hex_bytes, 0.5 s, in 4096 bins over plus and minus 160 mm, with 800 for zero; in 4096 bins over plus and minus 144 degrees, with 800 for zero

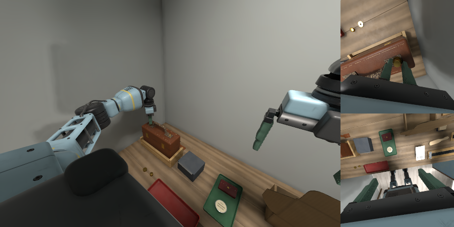R 242 188 145, 0 100 0, 78 0 -62, 110. L -135 443 638, 0 100 0, -24 0 97, 26. Base. Camera 657, 0 51 86, 100 0 0

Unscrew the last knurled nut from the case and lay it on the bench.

8008008008008008000008028038047FE803B69C43800800800
